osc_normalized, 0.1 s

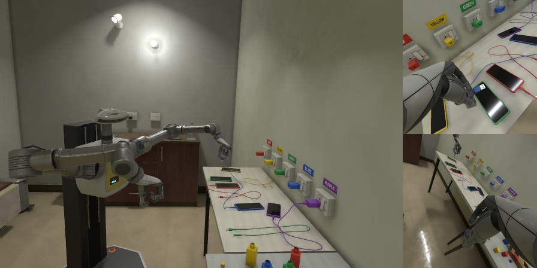R 543 -367 202, 4 8 -100, 50 86 9, 8, tips 17 33 122, 18 68 123, 7 47 80, -11 43 71. L 590 574 144, -11 -25 -96, -99 -10 14, 0, tips 19 -45 123, 19 -61 123, 7 -48 71, -11 -45 63. Base. Camera 1037 -1259 690, -31 93 -19, 95 32 4

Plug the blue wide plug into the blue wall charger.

[0.000, 0.000, 0.000, 0.000, 0.000, 0.000, 0.85, 0.000, 0.000, 0.000, 0.000, 0.000, 0.000, 0.000, 0.000, 0.000, 0.000, 0.000, 0.000, 0.072, -0.065, 0.026, -0.048, -0.002, 0.218, 1.00, 0.000, -0.003, -0.006, 0.000, 0.006, -0.009, 0.000, 0.000, 0.000, 0.000, 0.000, 0.000, 0.000, 0.000, 0.000]
